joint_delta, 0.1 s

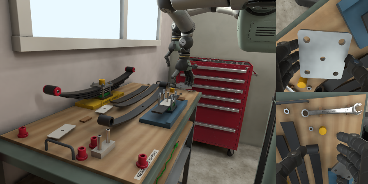R joints 115 55 -122 118 -74 7 -31, 459 -304 189, -1 0 -100, -100 0 1, 54, tips 0 -37 145, 23 35 146, 0 35 147, -23 35 147. L joints 91 -15 -108 90 -72 1 66, 372 -150 98, 1 0 -100, 62 78 0, 77, tips 0 49 145, 23 -46 147, 0 -46 146, -23 -45 147. Torso joints 804. Base. Camera 150 967 343, 39 -89 -26, -91 -41 5

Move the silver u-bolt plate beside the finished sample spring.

R500499500499500500500501t500500500i500501500m500501500 L512557503542499500478486t500457489i500525497m500525497r500525496 B500500500
